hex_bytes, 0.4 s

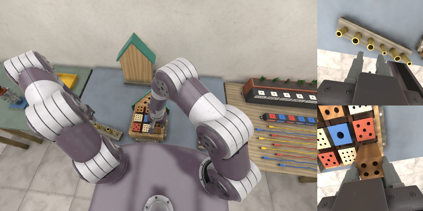R -6 772 310, 1 100 1, 99 0 -11, 49. L -393 781 337, 0 100 0, 99 0 -11, 30. Base. Camera 1760, 0 87 49, 100 0 0

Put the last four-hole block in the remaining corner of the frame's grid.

7FD7EF8A18008008009C1800800800800800800AD5800800800
